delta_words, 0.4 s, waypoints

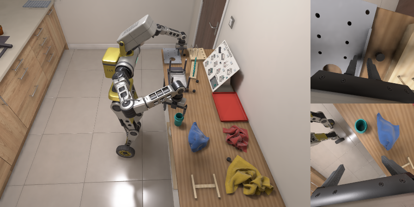R 146 956 763, 0 100 0, 93 0 -36, 110. L 294 1207 1725, 0 100 0, 100 0 3, 28. Base. Camera 1238, 2 76 65, 100 -3 0

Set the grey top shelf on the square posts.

R right 0 L up 1 close 28 B500500500
